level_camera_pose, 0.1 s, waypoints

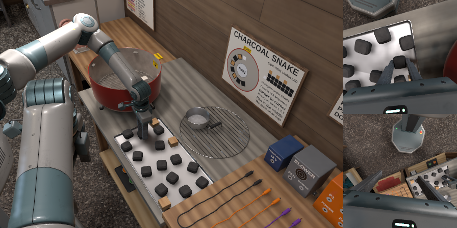R -200 592 372, 0 100 0, -1 0 100, 128. L -103 1007 900, 0 100 1, -46 -1 89, 43. Base. Camera 1034, 2 70 72, 100 -3 0
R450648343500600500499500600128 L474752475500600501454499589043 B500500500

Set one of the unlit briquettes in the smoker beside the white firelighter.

L474747475500600500454500589034
